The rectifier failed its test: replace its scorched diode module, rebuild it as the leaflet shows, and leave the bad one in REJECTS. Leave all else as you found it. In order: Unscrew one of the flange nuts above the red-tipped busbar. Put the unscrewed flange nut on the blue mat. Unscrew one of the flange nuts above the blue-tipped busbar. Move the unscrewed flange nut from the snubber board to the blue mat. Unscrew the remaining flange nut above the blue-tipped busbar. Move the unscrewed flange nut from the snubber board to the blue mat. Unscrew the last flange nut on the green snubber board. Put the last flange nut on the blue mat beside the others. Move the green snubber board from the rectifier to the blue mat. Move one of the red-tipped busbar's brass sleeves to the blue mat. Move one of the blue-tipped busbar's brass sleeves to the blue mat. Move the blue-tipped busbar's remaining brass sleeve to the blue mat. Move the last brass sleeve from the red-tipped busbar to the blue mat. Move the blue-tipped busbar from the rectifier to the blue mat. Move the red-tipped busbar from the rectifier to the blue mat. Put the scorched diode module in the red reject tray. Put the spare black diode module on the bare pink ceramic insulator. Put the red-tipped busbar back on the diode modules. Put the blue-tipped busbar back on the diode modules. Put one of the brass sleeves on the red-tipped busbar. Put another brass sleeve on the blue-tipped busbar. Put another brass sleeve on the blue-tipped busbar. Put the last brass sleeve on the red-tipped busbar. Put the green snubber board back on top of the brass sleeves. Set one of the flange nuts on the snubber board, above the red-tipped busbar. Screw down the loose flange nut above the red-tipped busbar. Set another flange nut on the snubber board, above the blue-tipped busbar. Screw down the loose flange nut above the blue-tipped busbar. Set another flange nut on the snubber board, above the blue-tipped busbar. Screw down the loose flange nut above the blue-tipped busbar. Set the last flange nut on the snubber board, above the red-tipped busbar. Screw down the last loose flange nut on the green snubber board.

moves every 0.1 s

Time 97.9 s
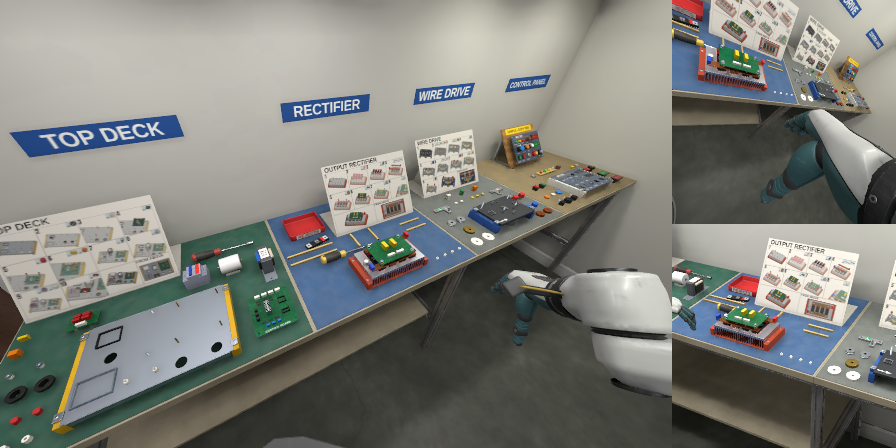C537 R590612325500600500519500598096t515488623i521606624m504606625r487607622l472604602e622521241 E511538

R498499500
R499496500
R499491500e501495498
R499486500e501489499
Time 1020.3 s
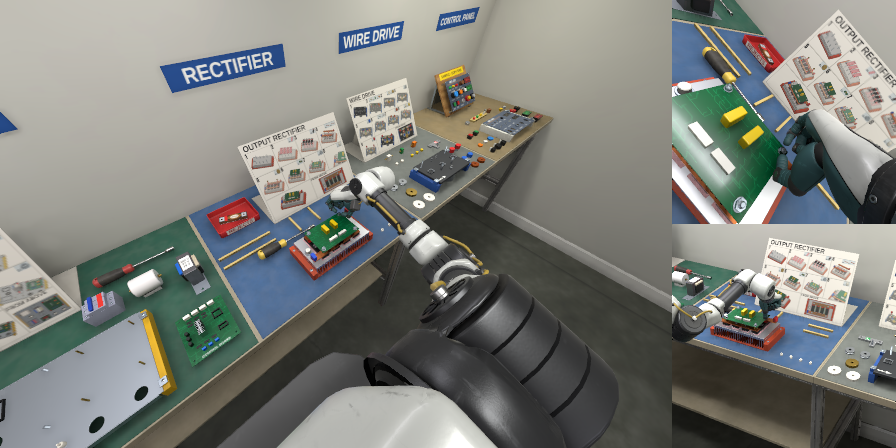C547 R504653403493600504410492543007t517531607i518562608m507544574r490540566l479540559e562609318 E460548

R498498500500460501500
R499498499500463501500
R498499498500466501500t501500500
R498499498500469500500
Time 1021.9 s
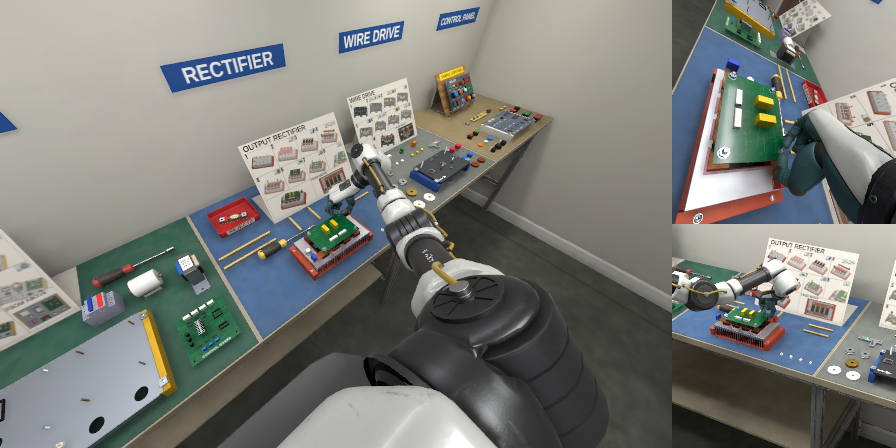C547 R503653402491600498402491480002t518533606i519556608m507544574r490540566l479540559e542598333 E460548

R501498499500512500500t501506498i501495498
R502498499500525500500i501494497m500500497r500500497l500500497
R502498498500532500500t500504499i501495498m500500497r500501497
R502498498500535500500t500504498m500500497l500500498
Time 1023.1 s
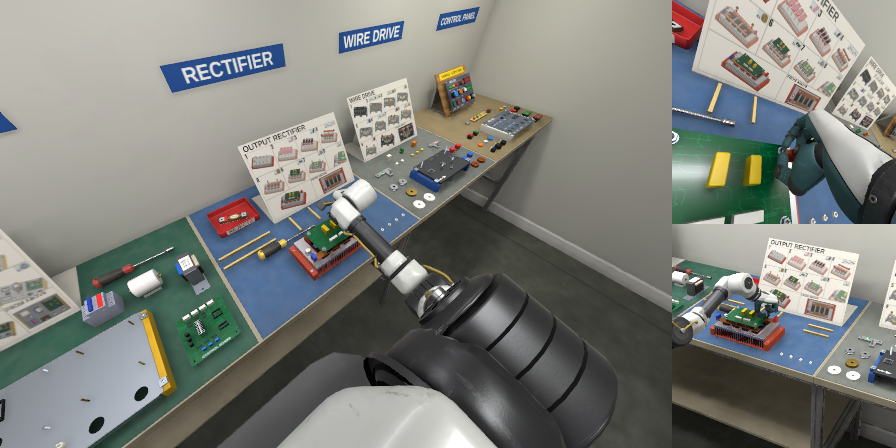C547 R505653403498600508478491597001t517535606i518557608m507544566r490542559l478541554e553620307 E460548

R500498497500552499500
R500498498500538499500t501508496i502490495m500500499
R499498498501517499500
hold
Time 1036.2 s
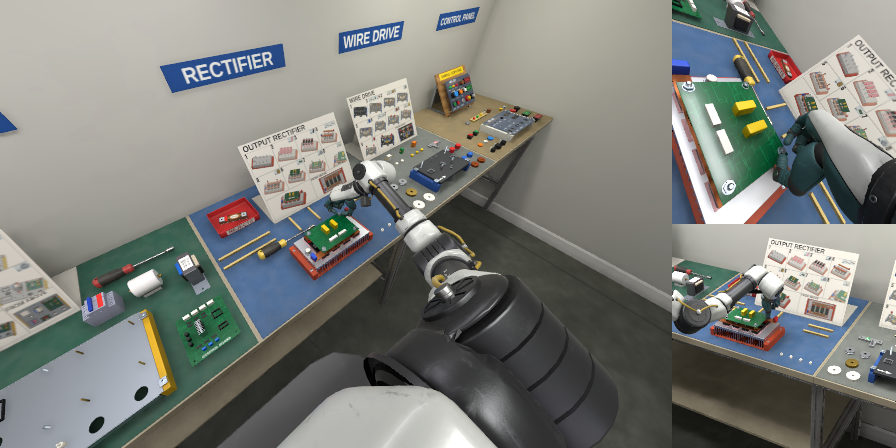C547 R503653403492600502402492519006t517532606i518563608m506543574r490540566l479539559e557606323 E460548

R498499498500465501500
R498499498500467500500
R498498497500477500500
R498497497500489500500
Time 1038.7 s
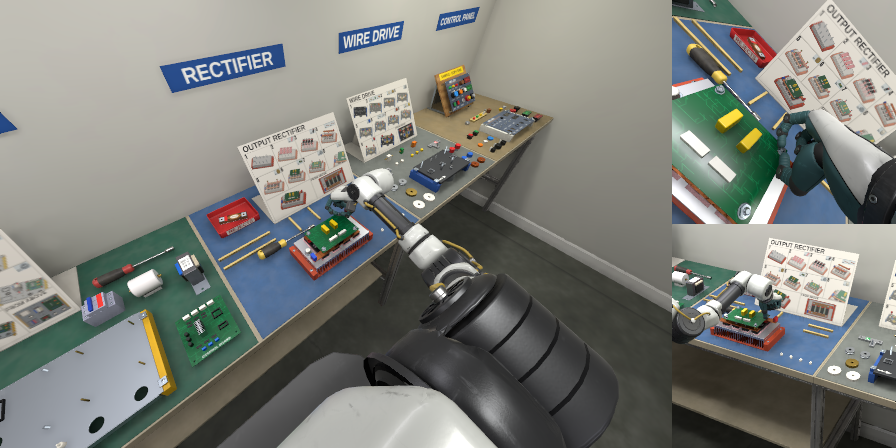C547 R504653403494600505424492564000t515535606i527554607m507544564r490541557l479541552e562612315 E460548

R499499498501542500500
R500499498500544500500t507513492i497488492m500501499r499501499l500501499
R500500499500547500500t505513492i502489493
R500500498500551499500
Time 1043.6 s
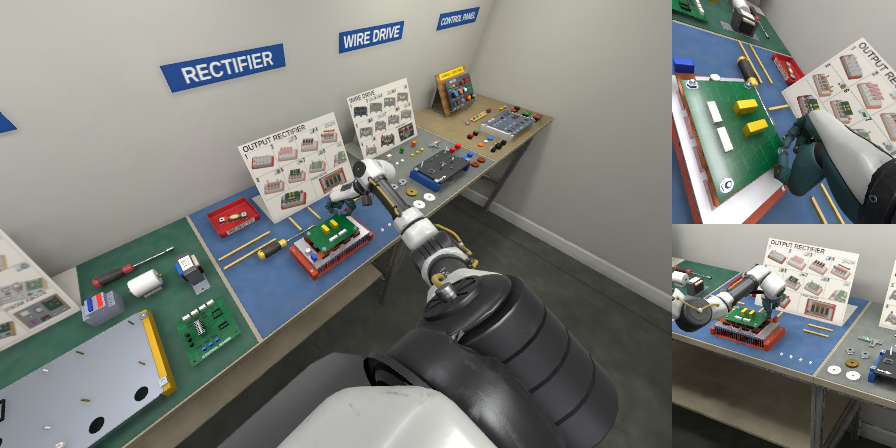C547 R503653403493600502404492529001t517534606i519556608m507544569r490541561l479540555e558607322 E460548

R501498498501540500500
R501498498501541501500t502508496i502491495m500500498r500501498l500501498
R501498498501541501500
R500498497500543500500t502510495i502490494m500500498
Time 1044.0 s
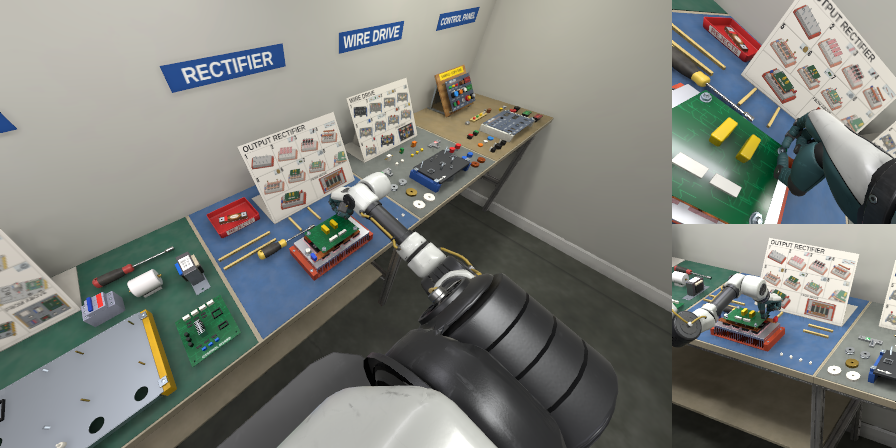C547 R504653403494600506436491576001t517534607i519556608m507544566r490542559l478541553e561614312 E460548

R500498497500545499500
R500498497501547499500t502511494i502489493m500501498r500501499l500500499
R500498497501551499500
R500498497500546500500t502512493i503488492r499501498
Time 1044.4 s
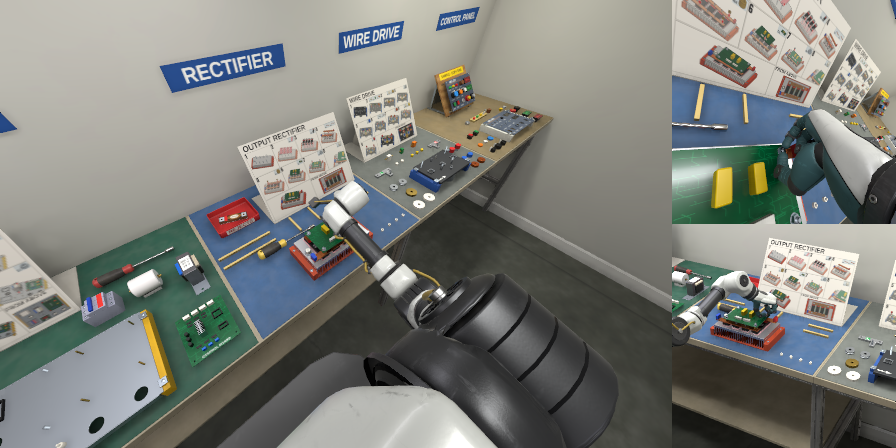C547 R505653403499600508497492600001t517535607i518556608m507545564r490543558l478541552e545623305 E460548

R499498498500527499500
R499498499500509499500m500500499l500501499
hold
hold
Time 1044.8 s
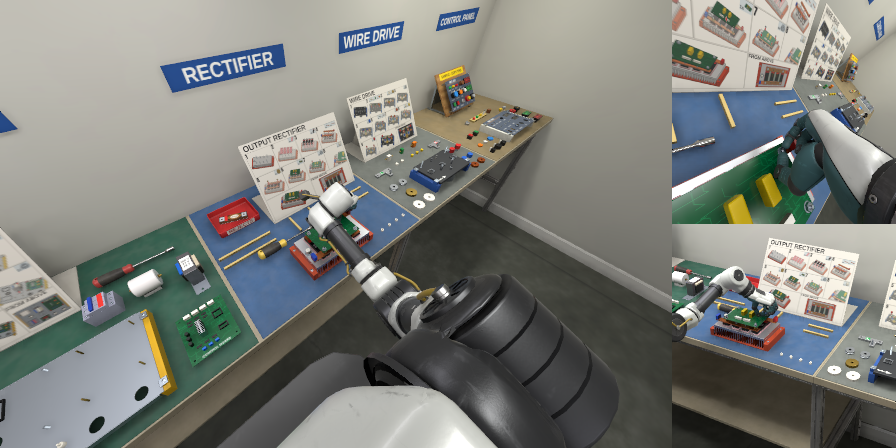C547 R505653402502600508521492597001t517535607i518556608m507545563r489543557l478542552e537624305 E460548

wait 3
R498498500
hold
hold
Rt501508496i501492496
Rt500501499i500499499
Rt500498500i500502500
Rt500496500i499504500
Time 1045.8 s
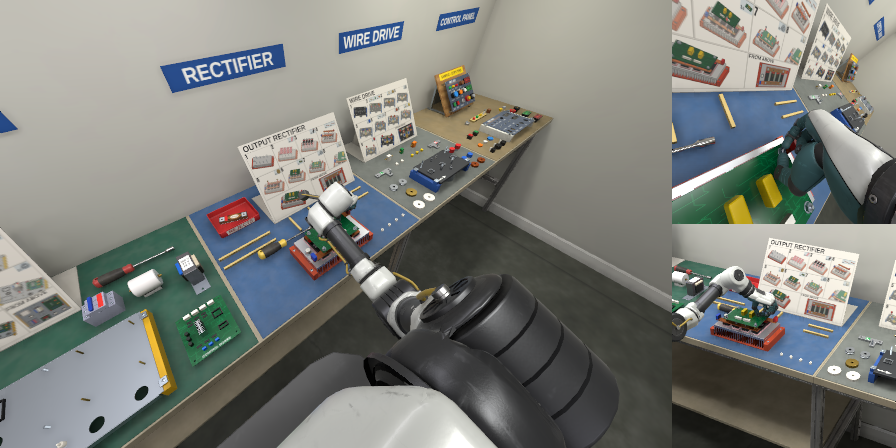C547 R505653403502600508521492597002t516534607i518557608m507545563r489543557l478542551e536624305 E460548

Rt501495501i500505500
Rt501497500i500503500
Rt501501500i500503500m500499505r500500503l501498503
Rt500502499m500498507r500498506l500499503
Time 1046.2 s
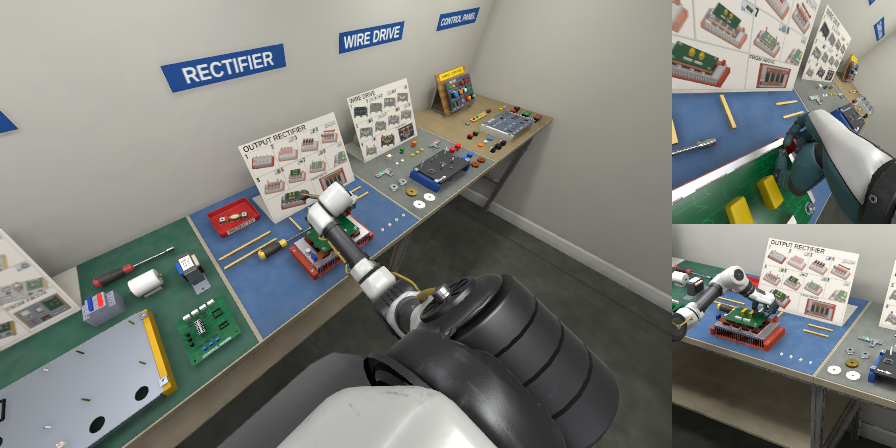C547 R505653403502600508521492597008t518530607i518561608m507545564r489543557l478541552e536624305 E460548

R500498499500492500500m500499507r500499503l500499504
R500497500500472500500m499500506r501497504
R500496500500455500500r501498504
R500496500500451500500l501500502
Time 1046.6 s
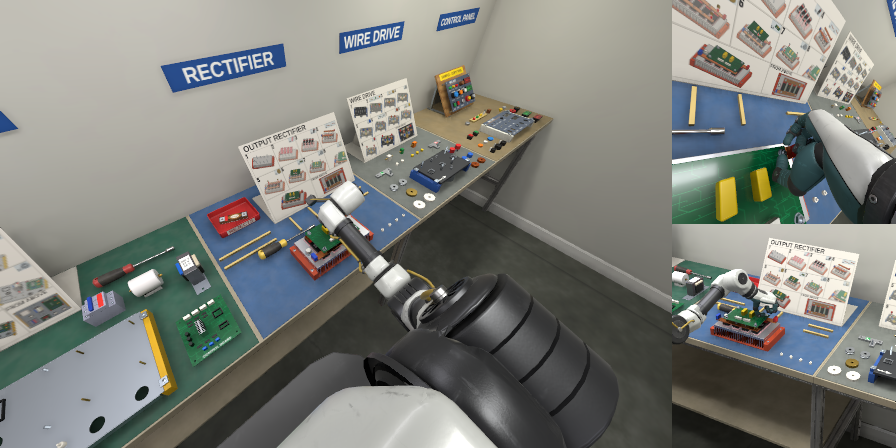C547 R505653403500600508486492599007t517531606i518563608m506543573r490540563l478540556e548622306 E460548

R500496500500453501500m500500501r500500502
R499497499500454501500i500499499l500500502
R498498499500456501500
R498498500500458501500r500501501
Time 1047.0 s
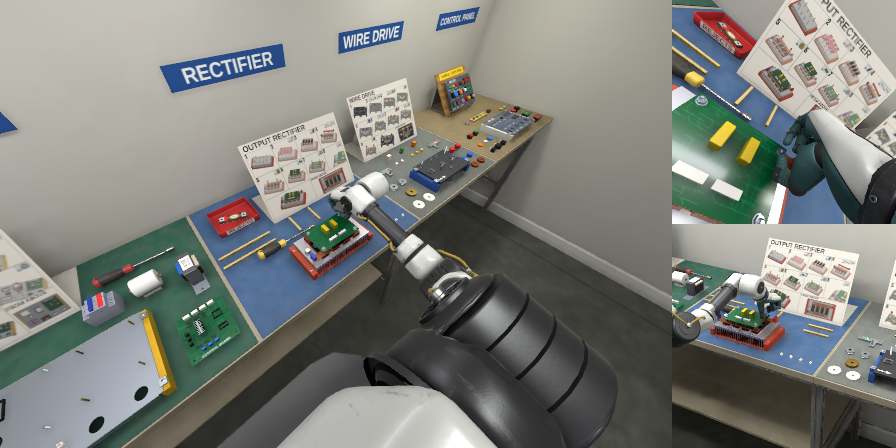C547 R504653403495600506429492570007t517531606i518563608m506543574r490540565l478540558e561613314 E460548

R498498500500458501500l501499501
R498498499500459501500l501499501
R498498499499461501500
R499498499499465500500
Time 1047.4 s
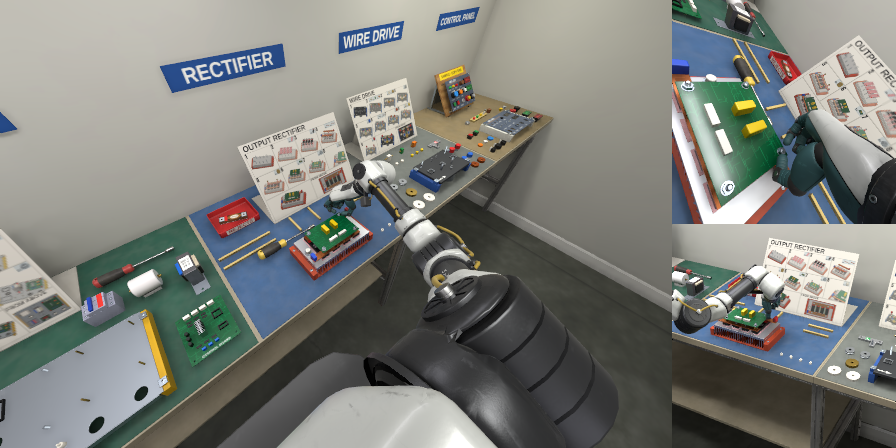C547 R503653403492600502402492519006t517531606i518562608m506543574r490540566l479539559e555605324 E460548

R498499498500468500500
R498499498500471500500
R498498497500482500500
R499497497500493500500
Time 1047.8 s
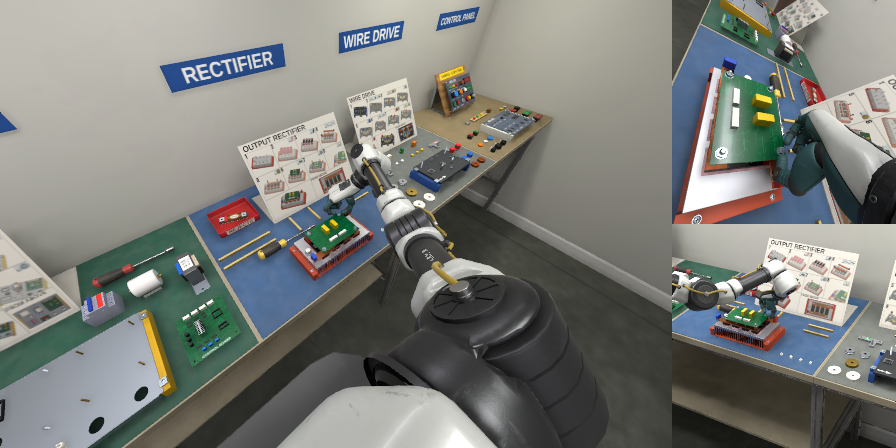C547 R503653403491600498402491481006t517531606i518562608m506543574r490541566l479539559e541598333 E460548

hold
hold
hold
hold
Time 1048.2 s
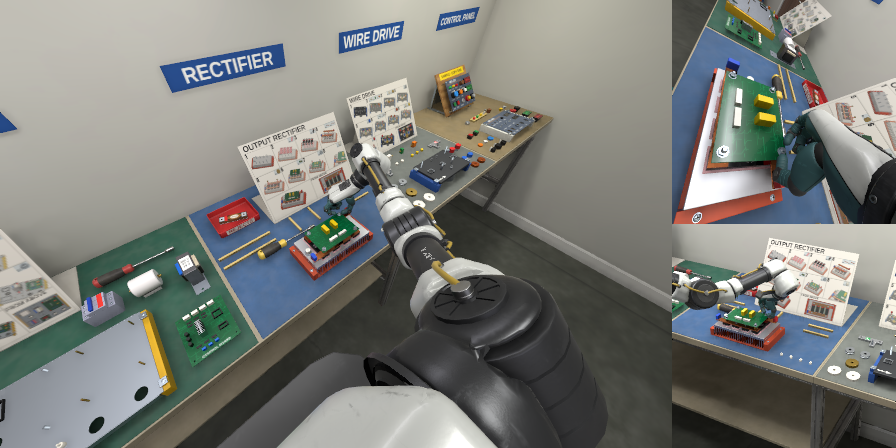C547 R503653403492600498403491480006t517531606i518562608m506543574r490541566l479539559e541597334 E460548

R500498498
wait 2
Rt500501500i500499500
Rt500505500i500495500
hold
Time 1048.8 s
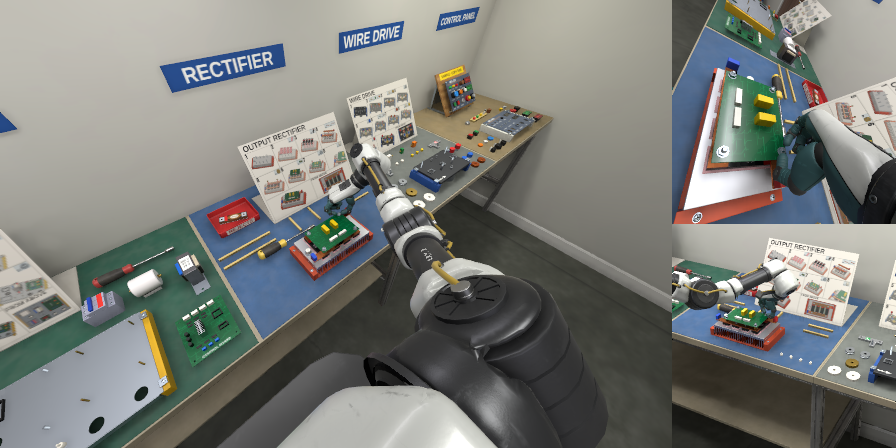C547 R503653403492600498402491480003t517533606i518560608m506543574r490541566l479539559e541598334 E460548

Ri500495500
Rt500498500i500495500
R499498497i500499500
Rt501503497i501496497m500500499r500500499l500500499
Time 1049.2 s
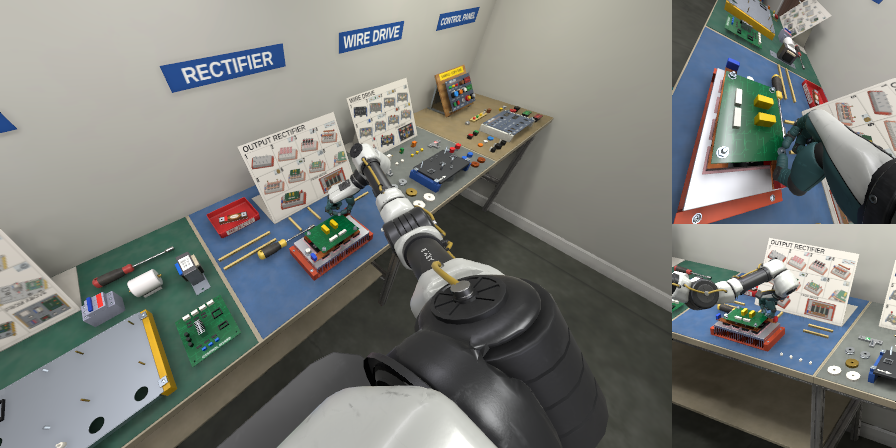C547 R503653403492600498402491480003t517532607i518557608m506543574r490541566l479539559e541598334 E460548

Rt501509495i501492495m500500497r500500497l500500497
Rt501514493i502489493
R501497499500509500500m500500497r500500497l501500497
R501498499500521500500i502488493m500500497r499500497
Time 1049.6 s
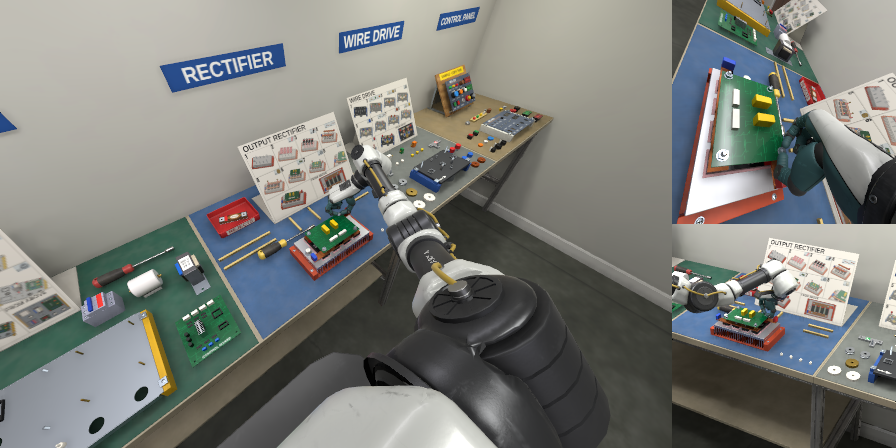C547 R503654403492600499401492488000t517534606i520556608m506543570r491540563l479539556e543599332 E460548

R502498498501529500500t501512494i501489494m500500497l501501498
R502498498500533500500t502511495m500500497r500500497l500500498
R502498497500537500500t503511494m500500497l500500498
R501498498500539500500m500500497r500501497l500500498
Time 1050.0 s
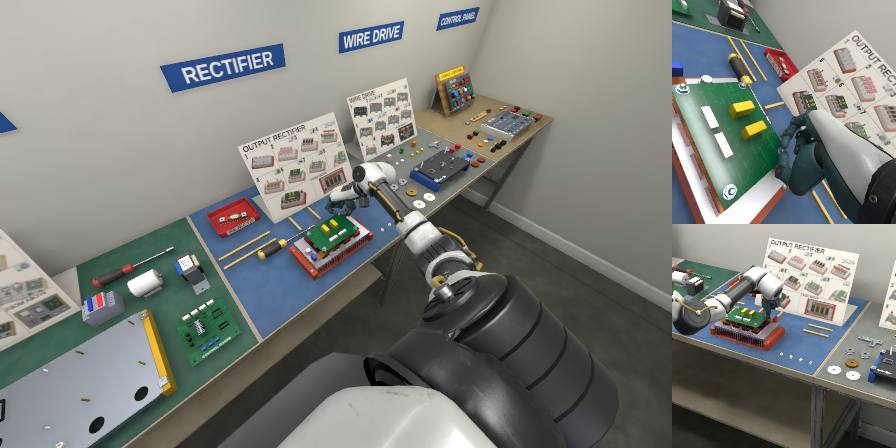C547 R504653403493600503407492537000t516535607i521556608m506543566r490540560l479540553e558607322 E460548

R501499498500540500500
R501498498501541500500t504512493i500489493m500501498r500501498l500501499
R501498497501541500500
R501498498501542500500m500501498r500501498l500501499
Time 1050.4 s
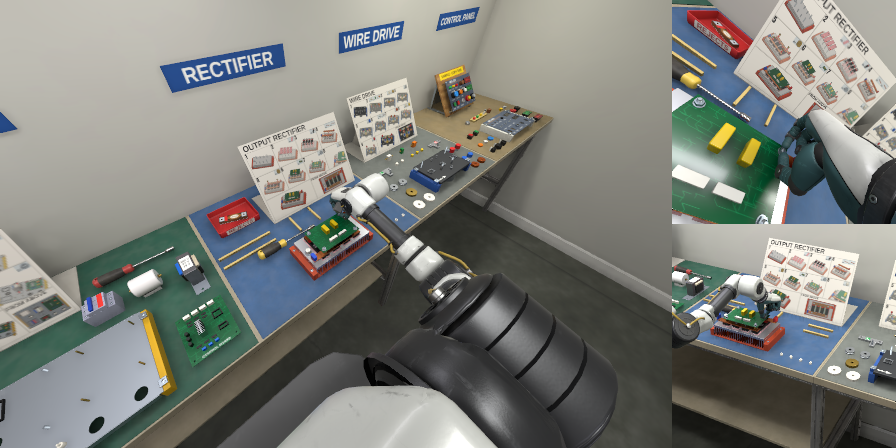C547 R504653403495600507443491582000t516535607i519556608m506544564r490541557l479541552e561615311 E460548

R501498497500545500500
R500499497500548499500
R500499497500552499500
R499498497501545499500
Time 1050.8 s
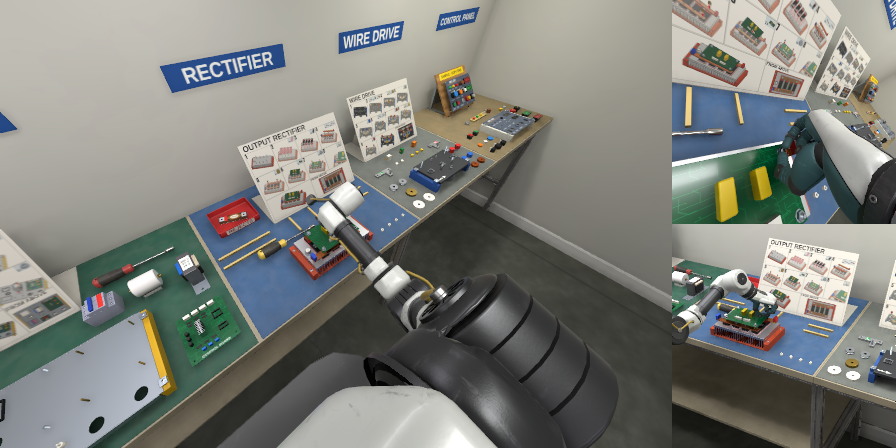C547 R505653403500600508509492599000t517535607i519556608m506545563r490542556l478541551e544623305 E460548

R499498498501525499500
hold
hold
Rt503510494i502491495r499501500
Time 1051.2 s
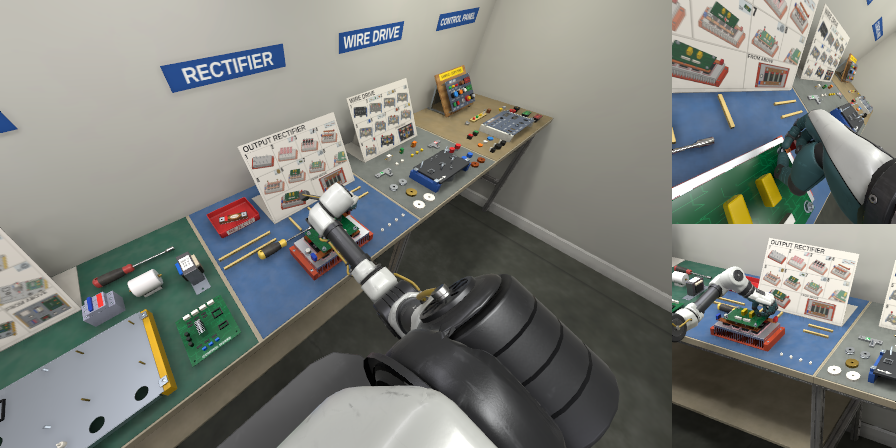C547 R505653402502600509521491597000t517535607i519556608m506545563r490542556l478541551e537624305 E460548

Rt501504498i501496498r500501500
Rt500499500i500501500r500499500
Rt499497500i499503500r500499500
Rt500494501i499505500
hold
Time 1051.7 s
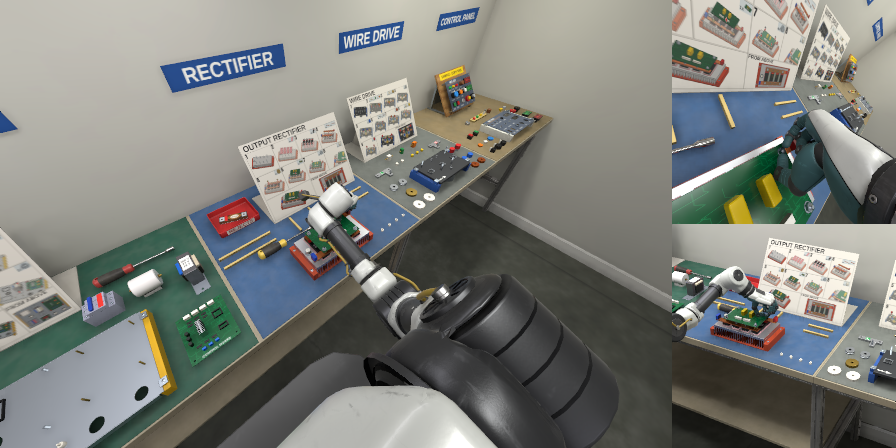C547 R505653402502600509521491597005t516532607i519559608m506545563r490542556l478541551e537624305 E460548

Rt500499499i499504500m500499502r500500502l500499501
Rt501501499m500499506r500500504l500499503
R500498499500498500500t501502499m500498507r500499503
R500497499500480500500m500499507r500499506l501499506
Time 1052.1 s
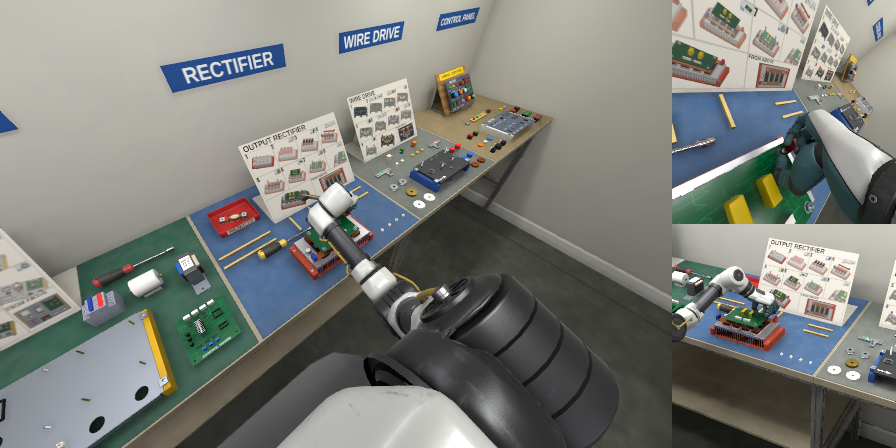C547 R505653403502600509520491598007t517531607i518562608m506543568r490541560l478540554e537624305 E460548

R500496500500460500500m500500506l501499504
R500496500500451500500m500501504r500500504l501499504
R500496500500451500500r500500502l500500502
R499497499500453501500r500500502
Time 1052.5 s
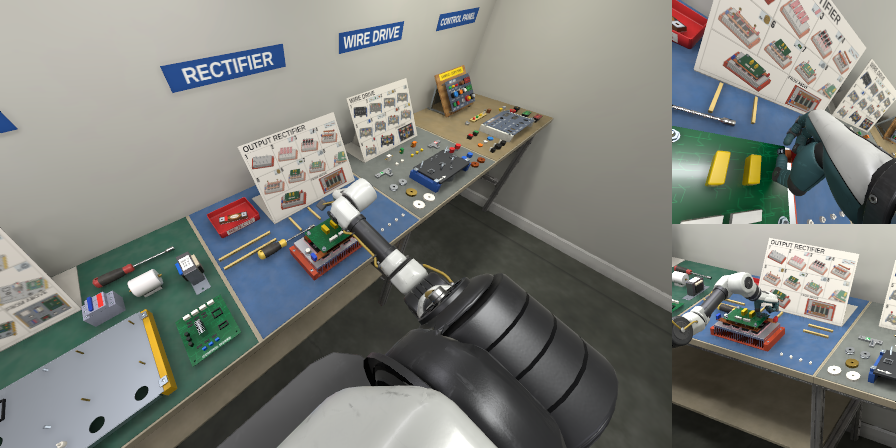C547 R504653403497600508460492591007t518531607i518563608m506543574r490540565l479539559e555619308 E460548

R498498499500455501500
R498498500499457500500
R498498500499458500500
R498498500500459501500
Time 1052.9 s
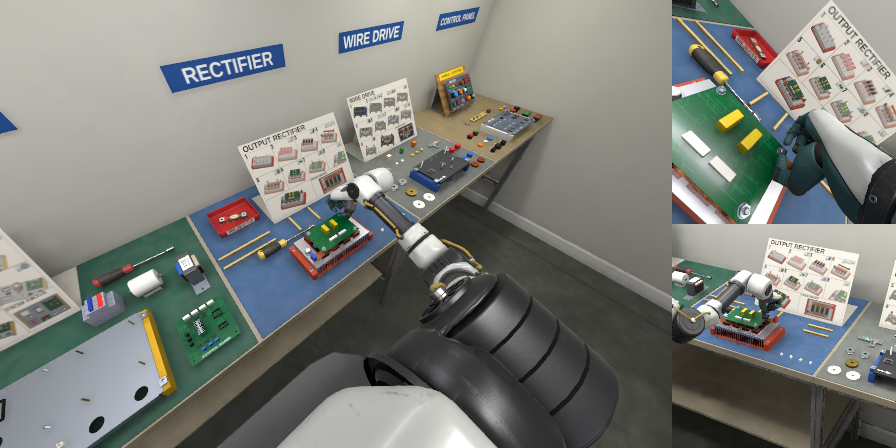C547 R504653403494600504414493551007t518531607i518563608m506543574r490540566l479539559e561610318 E460548

R498498499500460501500
R499498499500463501500
R499499498499465501500
R498499498499468500500
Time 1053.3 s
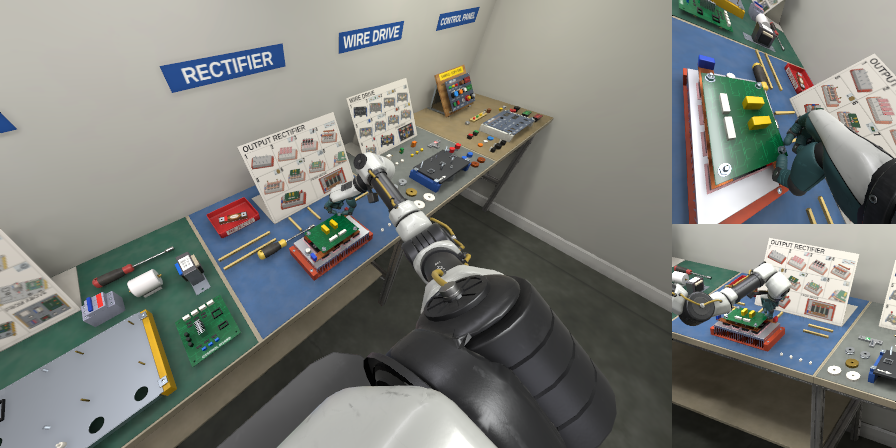C547 R504653403492600500400492499007t518531607i518563608m506543574r490540566l479539559e549602329 E460548

R497498497500478500500
R498498497500490500500
R501498497
hold
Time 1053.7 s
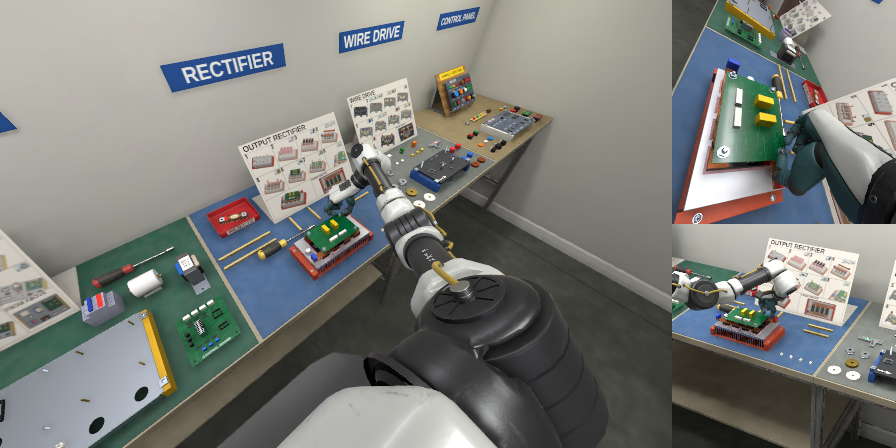C547 R503653402491600498402491480007t518531607i518563608m506543574r490540566l479539559e542598333 E460548

Rt500503500i501496500
Rt500505500i501495500
Ri501495500
Rt500501500i500495500
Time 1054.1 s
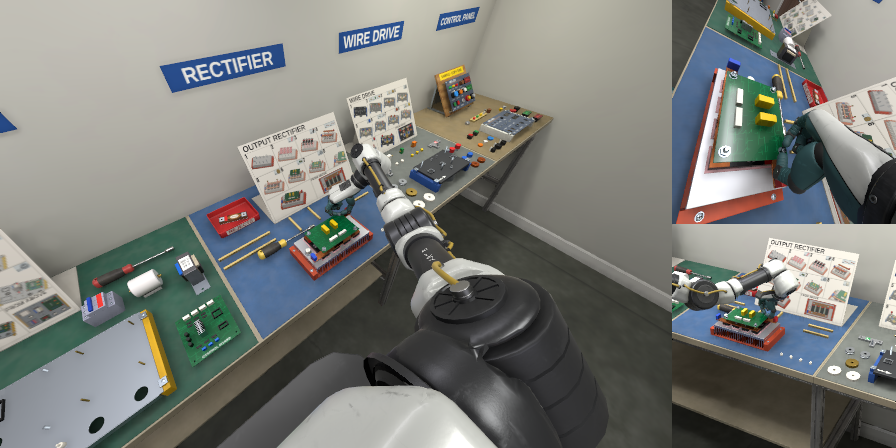C547 R503653402492600498402491480002t518534607i519558608m506543574r490540566l479539559e541598333 E460548

Rt500497499i500495500
Rt500501498i500497498r500500499
Rt501508495i502494495m500500497r500500497l500500498
Rt501513493i502490493l501500497
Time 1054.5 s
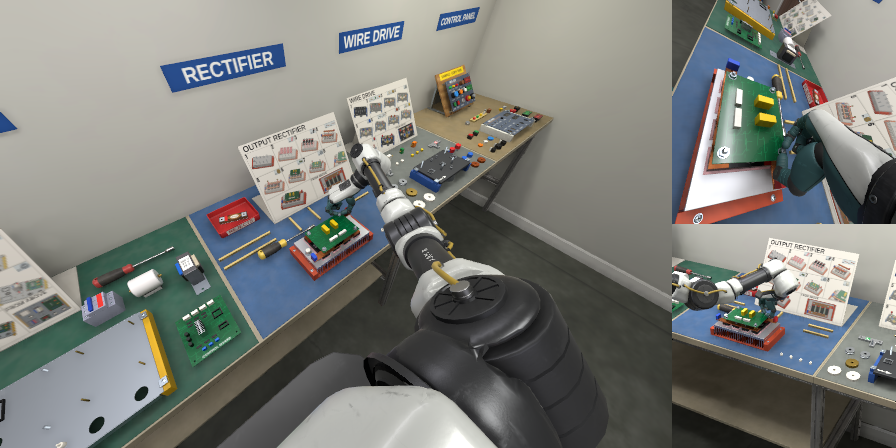C547 R503653403492600498402491480001t518533606i519556607m506543573r490540565l479539559e541598333 E460548

R500498498500501500500i502491494m500500497r500500497
R501498499500511500500t501513493i502489494m500500497r500500497l501501497
R501498499501523500500m500500497r500500497
R502499498501530500500m500500497r500500497l500500498
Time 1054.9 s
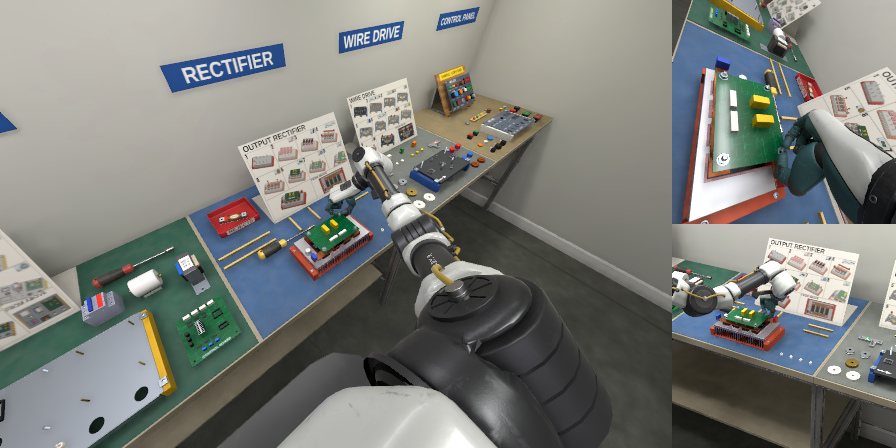C547 R504653403492600500400492496001t517534606i519556607m506544569r490540561l479540555e548602329 E460548

R502499498500534500500m500500497r500500497l500500498
R502499498500538500500
R501499498500540500500t503512493m500500497r500501498l500501498
R501499497501540500500
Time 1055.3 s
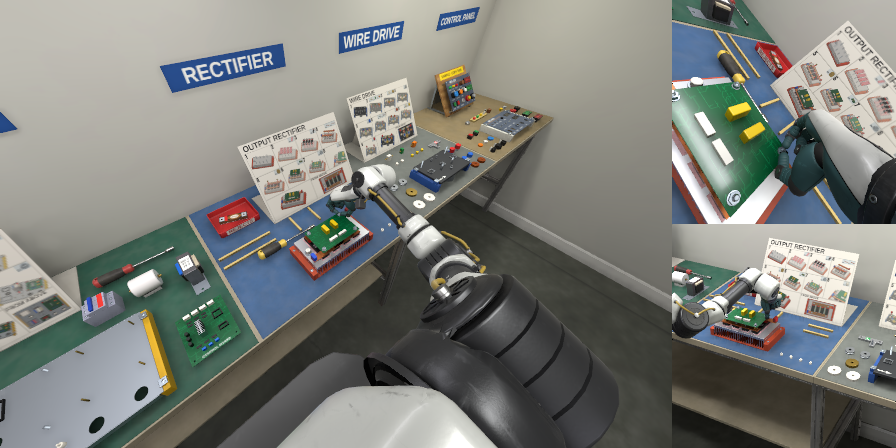C547 R504653403493600503411492546000t516536606i519556607m506544565r490541558l479540553e561609319 E460548

R501499497501541501500
R500499497501542501500t503511494m500501498r499501499l500501499
R500499497500544500500
R500500497500545499500
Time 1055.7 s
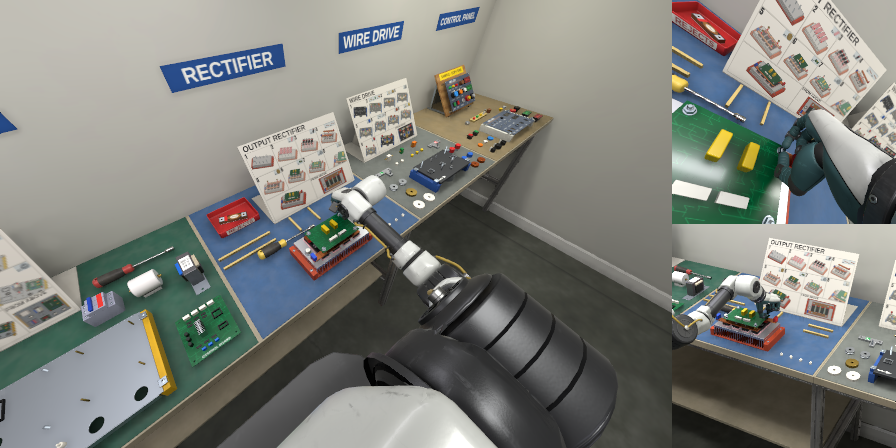C547 R504653403496600507453491588000t517536606i519556607m506544563r490542557l478542551e558618309 E460548

R500500497500548499500i502489494m500501500r500501499
R500500497500552500500
R499499497501542500500
R498499498501521499500
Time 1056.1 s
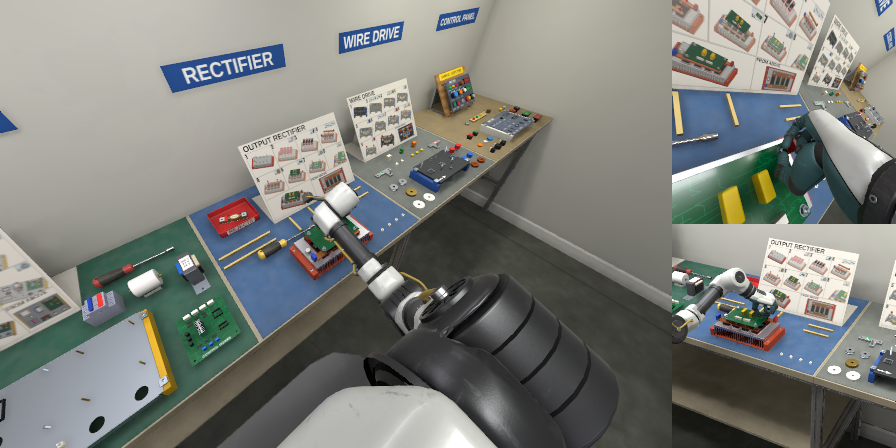C547 R505653402501600509516491598000t517536606i520556607m506545563r490542556l478542551e539624305 E460548

hold
hold
Rt502508496i501492496
Rt500502499i500498499
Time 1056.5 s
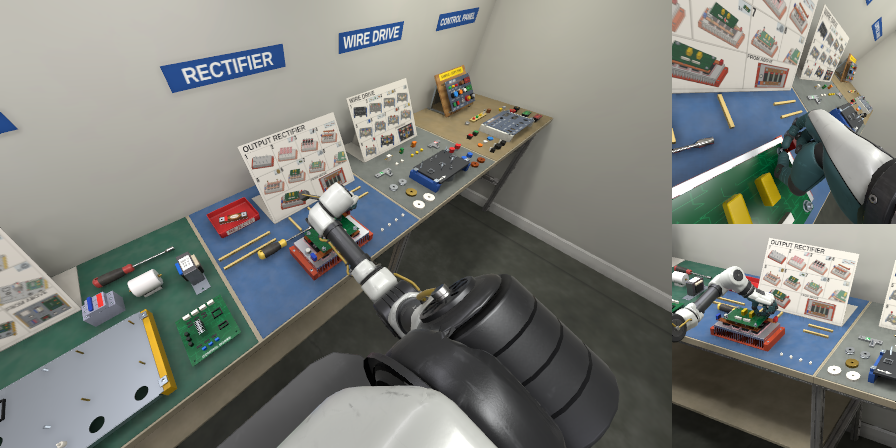C547 R505653402502600509521491597000t517536606i520556608m506545563r490543556l478542551e537624305 E460548

Rt500499500i500501500
Rt500496501i500504500
R499500499t500495501i500505500
Rt500496500
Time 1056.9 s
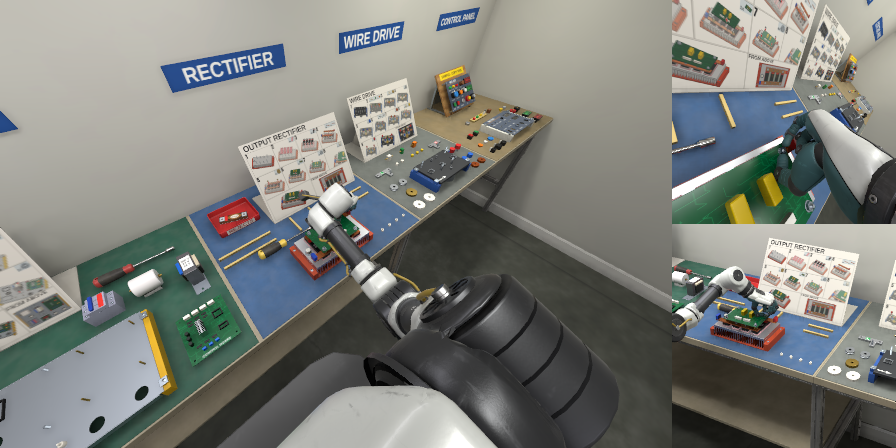C547 R505654402502600509521491597006t517532607i519560607m506545563r490543556l478542551e537625304 E460548

Rt500499499i499503500m500499504r500499502l500499501
Rm500498507r500498506l501498505
R500497499500495500500t501501500i499501500m500498507l500499504
R500496500500476500500m500500506l500499503
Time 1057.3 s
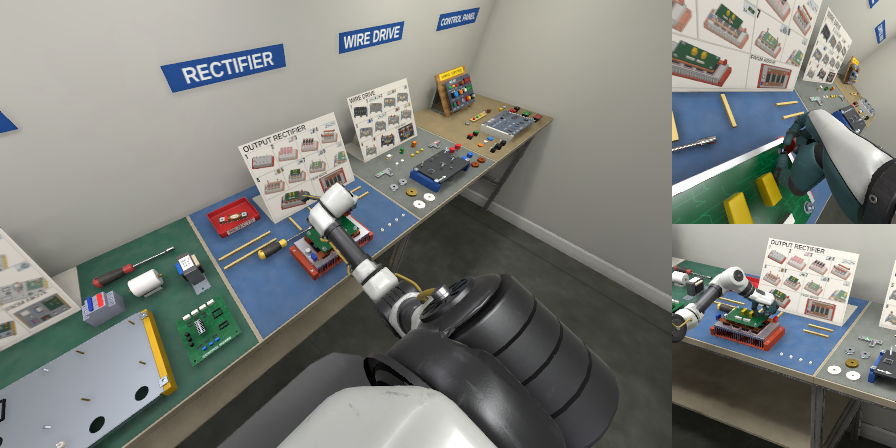C547 R505653402501600509515491598006t517532606i518562607m506543570r490541562l478540555e538624305 E460548

R500496500500457500500m500500504r500500502l500500502
R500496500500451500500m500500503r500500502
R500496500500452500500r500500502l500500502
R499497500500454501500r500500502
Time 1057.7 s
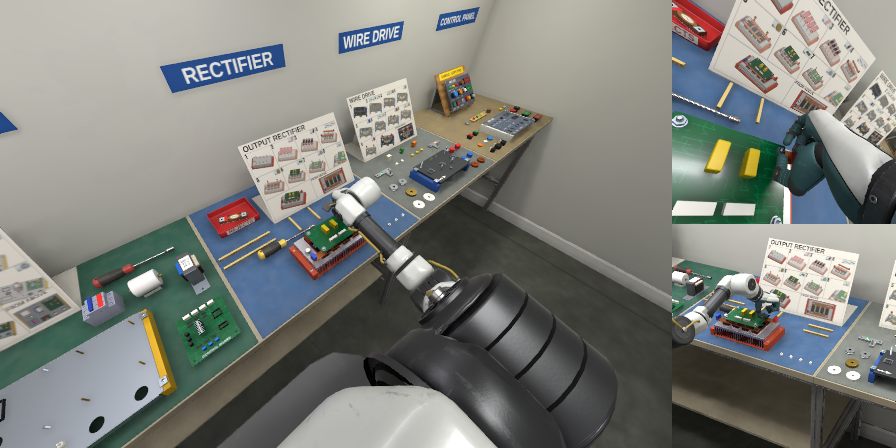C547 R504653403497600508450492586006t518532606i518562607m506543574r490540564l478540558e556619309 E460548

R498498499500457501500r500500502l500500502
R498498500500458501500r500500502l501500501
R498498500499459500500l501500501
R498497500499459500500
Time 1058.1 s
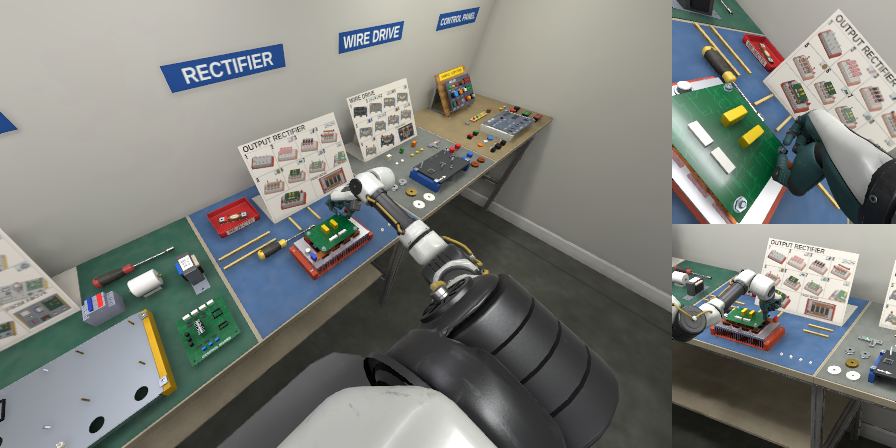C547 R504653403494600504410493543006t518532606i518562607m506543574r490540566l479540559e561609318 E460548

R498497499500460501500l500499501
R498498499500463501500
R498499498500466501500
R498499498500469500500
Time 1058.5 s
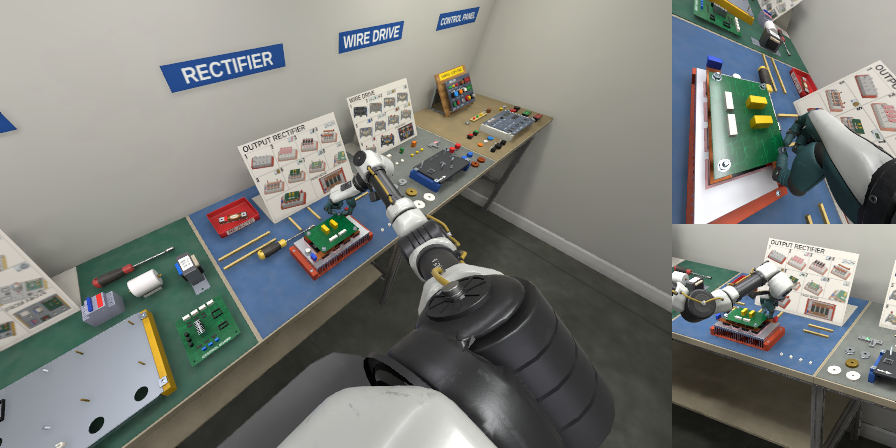C547 R503653403491600500401491493006t518532606i518562607m506543574r490540566l478539560e549602329 E460548

R499498497500479500500
hold
hold
R501498498
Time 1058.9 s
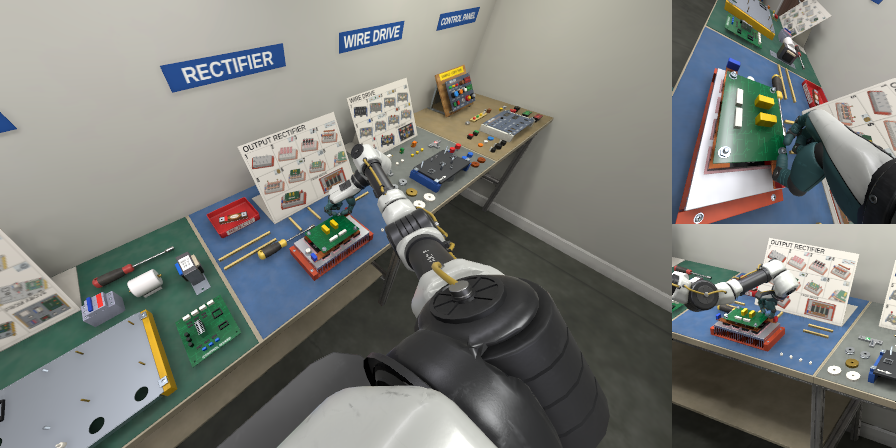C547 R503653402491600499402491480006t518532606i518562607m506543574r490540566l478539560e542598333 E460548

R500498498500500500500
hold
hold
R499498499
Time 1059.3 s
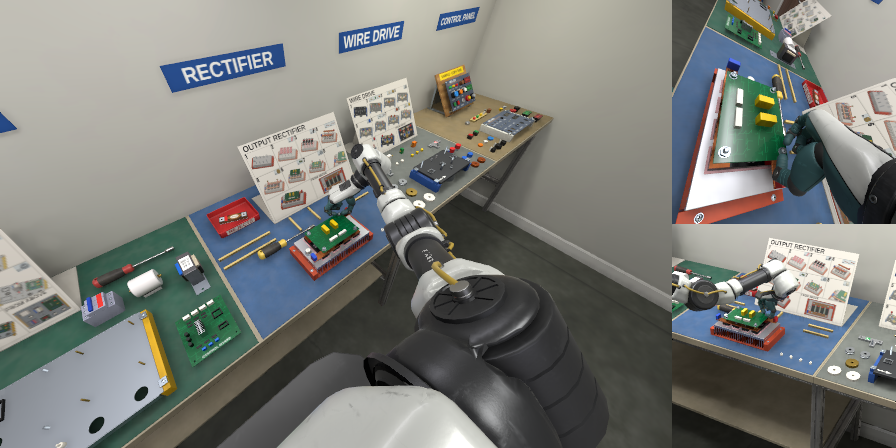C547 R503654402491600498402491480006t518532606i518562607m506543574r490540566l478539560e542598333 E460548

R499499499
R499499498
hold
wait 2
Rt500505500i500495500
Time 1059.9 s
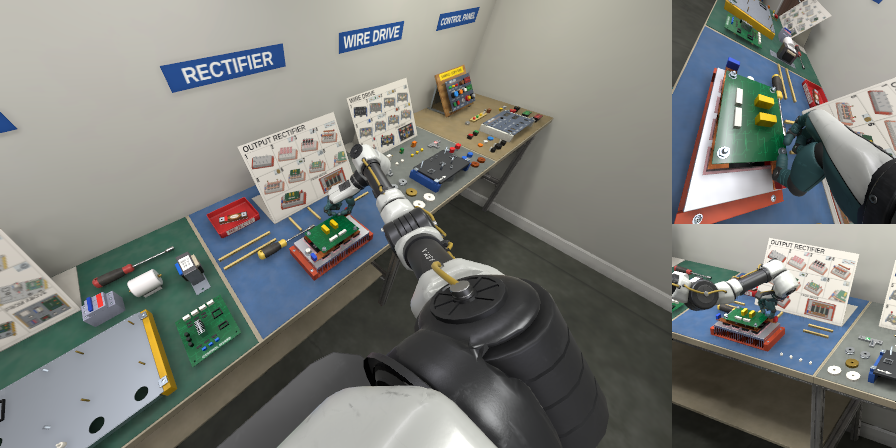C547 R503654403491600498402491480006t518532606i518562607m506543574r490540566l478539560e541598333 E460548

hold
Rt499500500i500495500
Rt500498500i501495500
Ri501495500
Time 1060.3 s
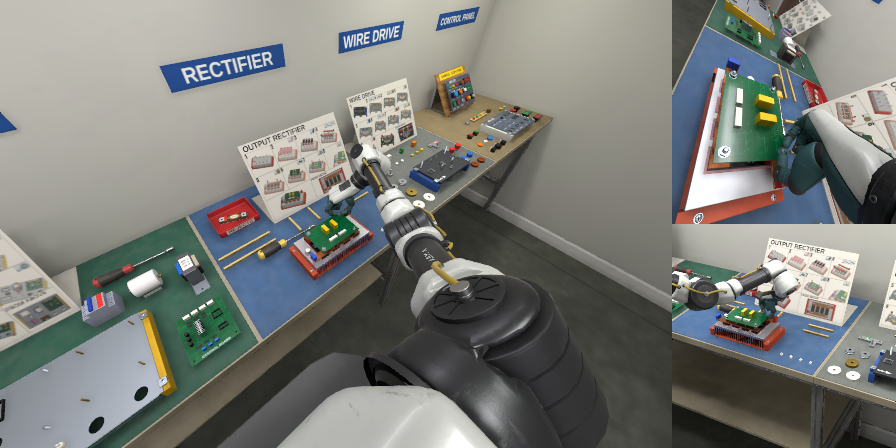C547 R503654403491600498402491480002t518533606i519556608m506543574r490540566l478539560e541598333 E460548

Rt500501499i500499499
Rt500505498i500498498m500500499r500500498l501501498
Rm500500498r500500497
R500498499500506500500i501496498m500500497r500500497l501500497
